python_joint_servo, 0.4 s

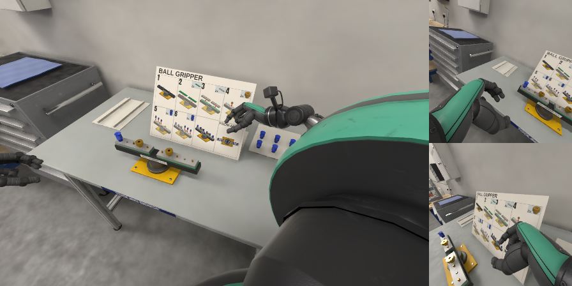R joints -43 41 44 124 73 -40 40, 391 -417 188, 47 58 -66, 81 -58 6, 19, tips 15 23 125, 15 71 125, 6 43 74, -10 40 66, -21 39 60. L joints 35 13 -6 78 61 -73 12, 588 93 183, -15 -75 -64, -98 20 0, 40, tips 15 -19 124, 24 -75 125, 7 -74 125, -10 -40 66, -22 -39 59. Torso joints 366. Base. Head -42 43. Camera 73 -56 568, 53 -49 -70, -67 -74 2
right.servo_j([-0.758, 0.709, 0.774, 2.159, 1.279, -0.691, 0.696])
right.gripper.move(0.019)
right.move_thumb(0.015, 0.023, 0.125)
right.move_index(0.015, 0.071, 0.125)
right.move_middle(0.006, 0.043, 0.074)
right.move_ring(-0.010, 0.040, 0.066)
right.move_little(-0.021, 0.039, 0.060)
left.servo_j([0.613, 0.222, -0.110, 1.364, 1.067, -1.268, 0.202])
left.gripper.move(0.040)
left.move_thumb(0.015, -0.019, 0.124)
left.move_index(0.024, -0.075, 0.125)
left.move_middle(0.007, -0.074, 0.125)
left.move_ring(-0.010, -0.040, 0.066)
left.move_little(-0.022, -0.039, 0.059)
torso.move(0.366)
base.move(0.000, 0.000, 0.000)
head.move(-0.733, 0.751)

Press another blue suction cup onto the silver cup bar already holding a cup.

right.servo_j([-0.831, 0.587, 0.985, 2.031, 1.554, -0.787, 0.373])
right.move_middle(0.006, 0.044, 0.074)
left.servo_j([0.613, 0.222, -0.110, 1.365, 1.066, -1.267, 0.203])
left.move_thumb(0.015, -0.020, 0.124)
left.move_index(0.024, -0.074, 0.125)
left.move_little(-0.021, -0.039, 0.059)
head.move(-0.730, 0.750)
